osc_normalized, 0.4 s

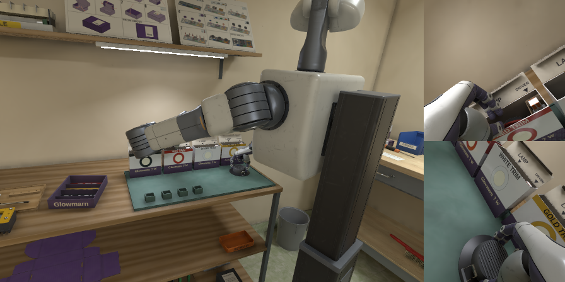R 491 -270 31, 0 0 -100, 95 30 0, 64, tips 15 8 125, 24 87 125, 6 87 125, -10 41 59, -21 40 53. L 677 27 153, 24 -7 -97, -95 18 -25, 8, tips 15 -35 124, 24 -57 126, 7 -58 125, -10 -42 56, -22 -41 51. Camera -304 657 564, 71 -63 -31, -65 -76 7

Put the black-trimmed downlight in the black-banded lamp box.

[0.000, 0.000, 0.046, 0.000, 0.000, 0.000, -0.03, 0.000, 0.000, 0.000, 0.000, 0.000, 0.000, 0.000, 0.000, 0.000, -0.006, 0.005, -0.002, 0.000, 0.000, 0.000, -0.012, 0.004, 0.041, 0.000, 0.000, 0.000, 0.57, 0.000, 0.000, 0.000, 0.000, 0.006, 0.000, 0.000, 0.000, 0.000, 0.000, 0.008, 0.028, 0.000, 0.006, 0.025]
